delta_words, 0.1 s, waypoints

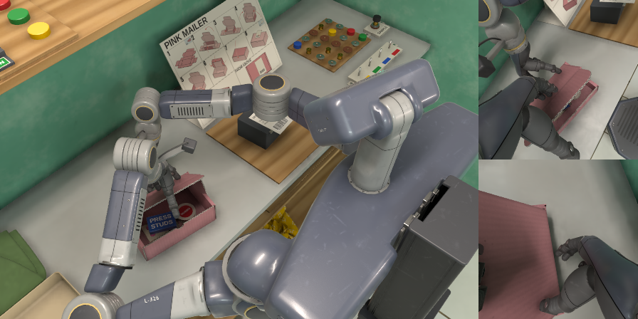R -214 1025 759, 53 82 -22, -84 55 2, 78, tips 15 0 124, 24 93 126, 6 93 125, -10 40 66, -21 39 59. L -163 913 629, 26 94 -24, 25 -30 -92, 96, tips 15 12 123, 21 -106 124, 4 -106 125, -12 -106 122, -28 -104 102. Base. Camera 1117, 0 78 63, 100 1 0

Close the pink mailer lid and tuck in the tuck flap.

R left 6 down 2 near 2 ccw 4 tipleft 1 open 1t501500500i500500500m500500500r500500500l500500500 L left 7 down 45 away 4 tipaway 1t500500500i500500500m500500500r500500500l499499500 B500500500
